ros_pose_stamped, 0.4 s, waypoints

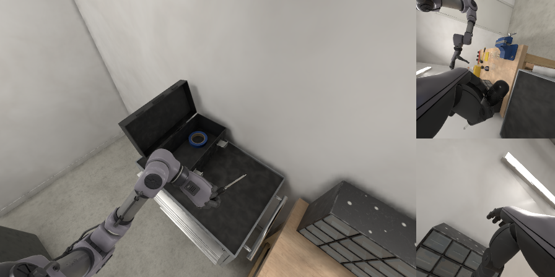R 402 -326 1269, 76 -9 -64, 63 -13 77, 96, tips 15 -25 117, 27 118 117, 5 119 118, -17 118 114, -42 114 95. L 414 162 1200, 55 -30 -77, 39 92 -8, 20, tips 15 -30 124, 22 -65 125, 5 -64 125, -12 -43 56, -28 -40 51. Base. Head 35 51. Camera 222 44 1807, 51 36 -78, 58 -82 0
right_pose: {position: {x: 0.4022, y: -0.3265, z: 1.2694}, orientation: {x: 0.694, y: 0.581, z: 0.292, w: 0.308}}
right_gripper: {position: 0.0960}
right_thumb: {thumb_x: 0.0149, thumb_y: -0.0250, thumb_z: 0.1171}
right_index: {index_x: 0.0273, index_y: 0.1176, index_z: 0.1170}
right_middle: {middle_x: 0.0050, middle_y: 0.1187, middle_z: 0.1179}
right_ring: {ring_x: -0.0174, ring_y: 0.1183, ring_z: 0.1140}
right_little: {little_x: -0.0424, little_y: 0.1139, little_z: 0.0945}
left_pose: {position: {x: 0.4137, y: 0.1621, z: 1.2002}, orientation: {x: 0.175, y: 0.925, z: -0.104, w: 0.320}}
left_gripper: {position: 0.0196}
left_thumb: {thumb_x: 0.0152, thumb_y: -0.0301, thumb_z: 0.1239}
left_index: {index_x: 0.0221, index_y: -0.0651, index_z: 0.1251}
left_middle: {middle_x: 0.0050, middle_y: -0.0641, middle_z: 0.1248}
left_ring: {ring_x: -0.0118, ring_y: -0.0430, ring_z: 0.0559}
left_little: {little_x: -0.0277, little_y: -0.0399, little_z: 0.0508}
base: {forward: 0.0000, left: 0.0000, turn_left: 0.000}
head: {pan: 0.614, tilt: 0.899}

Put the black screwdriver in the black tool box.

right_pose: {position: {x: 0.4026, y: -0.3268, z: 1.2695}, orientation: {x: 0.695, y: 0.580, z: 0.291, w: 0.310}}
right_thumb: {thumb_x: 0.0148, thumb_y: -0.0244, thumb_z: 0.1169}
right_index: {index_x: 0.0268, index_y: 0.1171, index_z: 0.1172}
right_middle: {middle_x: 0.0050, middle_y: 0.1181, middle_z: 0.1185}
right_ring: {ring_x: -0.0172, ring_y: 0.1183, ring_z: 0.1139}
right_little: {little_x: -0.0427, little_y: 0.1139, little_z: 0.0940}
left_pose: {position: {x: 0.4140, y: 0.1619, z: 1.2007}, orientation: {x: 0.175, y: 0.925, z: -0.105, w: 0.320}}
left_gripper: {position: 0.0050}
left_thumb: {thumb_x: 0.0166, thumb_y: -0.0460, thumb_z: 0.1190}
left_index: {index_x: 0.0221, index_y: -0.0569, index_z: 0.1223}
left_middle: {middle_x: 0.0050, middle_y: -0.0569, middle_z: 0.1221}
left_ring: {ring_x: -0.0117, ring_y: -0.0431, ring_z: 0.0559}
left_little: {little_x: -0.0274, little_y: -0.0397, little_z: 0.0512}
base: {forward: -0.0049, left: -0.0029, turn_left: -0.072}
